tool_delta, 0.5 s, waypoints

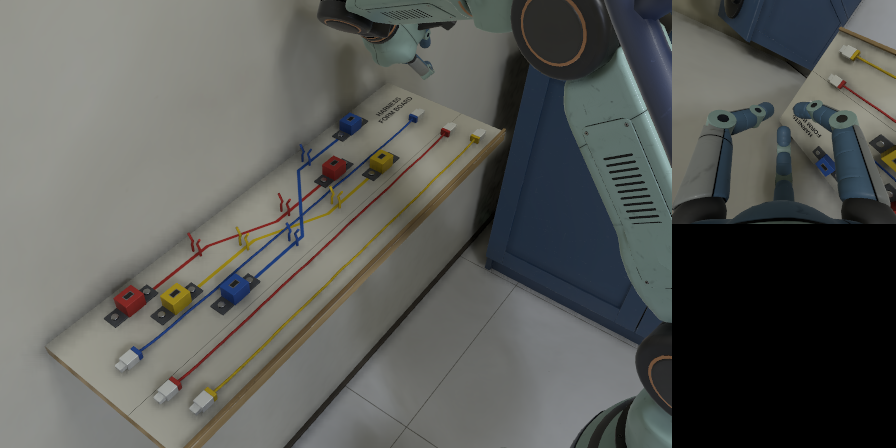R 133 588 980, 45 68 58, -42 74 -53, 27, tips 0 -22 147, 19 10 146, -18 10 146. Base. Camera 728, 0 70 71, 100 0 0

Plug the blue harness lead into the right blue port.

R500537535500500500501t500500500i500500500m500500500 B500500500
